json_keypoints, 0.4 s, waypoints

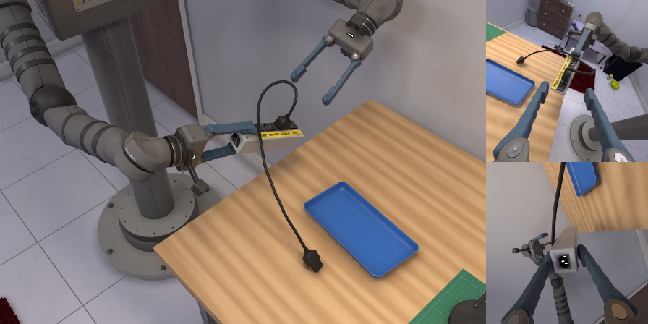R 681 51 198, 0 94 -33, -25 -32 -91, 44. L 669 249 234, 10 -87 -48, -94 -23 23, 78. Camera 1418 -371 986, -61 34 -71, 55 83 -7
{"right": {"points": [681.4, -62.1, 237.3, 689.0, 61.4, 227.0, 673.1, 40.7, 168.2]}, "left": {"points": [657.1, 353.8, 292.2, 622.5, 238.1, 245.4, 714.7, 260.8, 222.9]}}

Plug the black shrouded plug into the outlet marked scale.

{"right": {"points": [676.8, -75.2, 211.2, 675.6, 47.8, 214.5, 675.3, 37.1, 160.8]}, "left": {"points": [673.0, 330.9, 267.1, 628.0, 223.7, 209.9, 725.4, 227.7, 209.0]}}
